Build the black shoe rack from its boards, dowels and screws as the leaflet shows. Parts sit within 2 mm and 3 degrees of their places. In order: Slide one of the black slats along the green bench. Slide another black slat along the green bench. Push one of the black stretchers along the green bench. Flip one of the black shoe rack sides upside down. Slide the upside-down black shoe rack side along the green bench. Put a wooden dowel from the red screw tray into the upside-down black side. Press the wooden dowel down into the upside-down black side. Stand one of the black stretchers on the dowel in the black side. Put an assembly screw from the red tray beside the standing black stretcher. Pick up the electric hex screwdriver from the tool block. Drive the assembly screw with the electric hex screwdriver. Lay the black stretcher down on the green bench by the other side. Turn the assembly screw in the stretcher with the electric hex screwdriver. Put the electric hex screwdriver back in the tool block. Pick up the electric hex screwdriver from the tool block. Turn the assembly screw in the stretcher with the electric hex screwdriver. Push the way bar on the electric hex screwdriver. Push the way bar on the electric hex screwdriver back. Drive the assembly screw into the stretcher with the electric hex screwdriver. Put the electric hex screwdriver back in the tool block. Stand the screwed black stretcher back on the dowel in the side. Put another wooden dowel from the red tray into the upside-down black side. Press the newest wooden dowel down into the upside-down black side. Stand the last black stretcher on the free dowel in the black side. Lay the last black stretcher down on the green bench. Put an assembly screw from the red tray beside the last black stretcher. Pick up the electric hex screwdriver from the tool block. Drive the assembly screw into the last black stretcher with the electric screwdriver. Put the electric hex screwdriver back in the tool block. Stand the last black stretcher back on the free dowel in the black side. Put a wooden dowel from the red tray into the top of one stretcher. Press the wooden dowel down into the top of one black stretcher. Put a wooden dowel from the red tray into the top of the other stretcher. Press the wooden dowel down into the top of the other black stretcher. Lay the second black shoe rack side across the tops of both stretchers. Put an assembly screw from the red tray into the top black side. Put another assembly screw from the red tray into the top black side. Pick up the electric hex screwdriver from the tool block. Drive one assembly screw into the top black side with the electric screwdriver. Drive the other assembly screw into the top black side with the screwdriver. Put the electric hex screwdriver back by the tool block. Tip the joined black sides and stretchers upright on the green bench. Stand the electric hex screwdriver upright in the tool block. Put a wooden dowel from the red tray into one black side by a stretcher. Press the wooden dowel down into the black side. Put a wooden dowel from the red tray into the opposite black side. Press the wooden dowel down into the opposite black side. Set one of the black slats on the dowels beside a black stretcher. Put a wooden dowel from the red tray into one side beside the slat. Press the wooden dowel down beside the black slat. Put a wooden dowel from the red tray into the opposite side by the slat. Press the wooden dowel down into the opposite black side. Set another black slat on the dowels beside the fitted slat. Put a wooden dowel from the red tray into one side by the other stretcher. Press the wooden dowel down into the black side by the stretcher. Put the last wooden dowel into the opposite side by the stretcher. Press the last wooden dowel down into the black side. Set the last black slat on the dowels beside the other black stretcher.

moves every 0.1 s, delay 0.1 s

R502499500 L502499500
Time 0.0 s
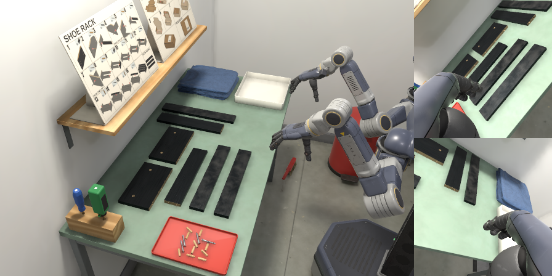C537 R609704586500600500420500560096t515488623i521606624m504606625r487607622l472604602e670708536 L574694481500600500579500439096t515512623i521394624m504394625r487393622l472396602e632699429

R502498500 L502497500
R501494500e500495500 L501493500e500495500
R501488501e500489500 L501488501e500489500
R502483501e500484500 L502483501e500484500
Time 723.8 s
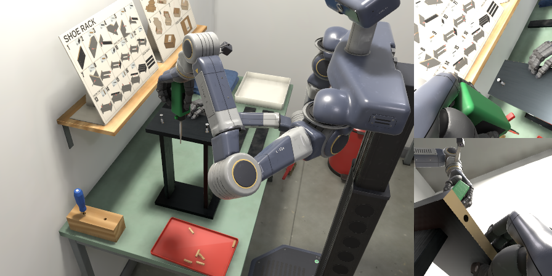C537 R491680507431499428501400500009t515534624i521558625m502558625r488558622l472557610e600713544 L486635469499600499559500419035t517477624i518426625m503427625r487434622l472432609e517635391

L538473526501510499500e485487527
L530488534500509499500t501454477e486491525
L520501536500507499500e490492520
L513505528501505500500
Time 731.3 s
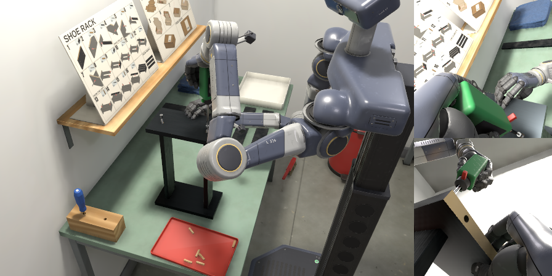C537 R491680507431500428501400499009t514534624i520558625m503558625r487558621l471557609e599714544 L503636487503600502545501411035t517477624i524427626m505427625r487434622l472432609e510633402

Lt499453478
L500507501
hold
hold
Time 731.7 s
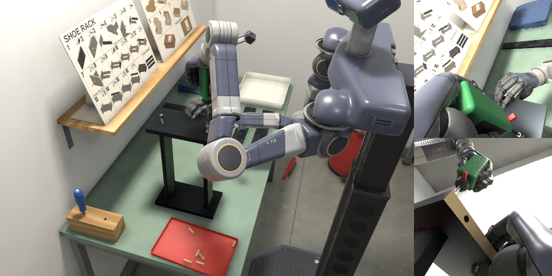C537 R491680507431500428501400499009t514534624i520558625m503558625r487558621l471556610e599714544 L502636487503600502545501411035t517477624i524427626m505427625r487434622l472432609e510633402

hold
hold
L501507500
Rt506546472r501494498l504496498
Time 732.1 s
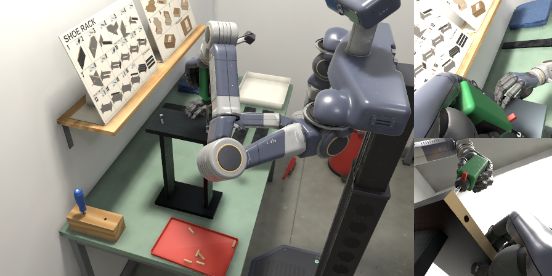C537 R491680507431500428501400499009t514534624i520558625m503558625r487558621l471556610e599714544 L502636487503600502545501411035t517477624i524427626m505427625r487434622l472432609e510634402

hold
hold
L502506501
L502507501
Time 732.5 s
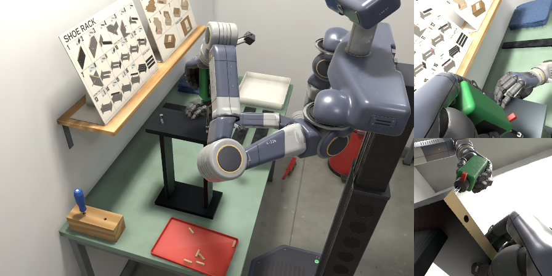C537 R491680507431499428501400499009t514534624i520558625m503558625r487558622l472557609e599714544 L502637487503600502546501411035t517477624i524427626m505427625r487434622l472432609e510634402

hold
Lt497453478m501517494
L501507500
hold
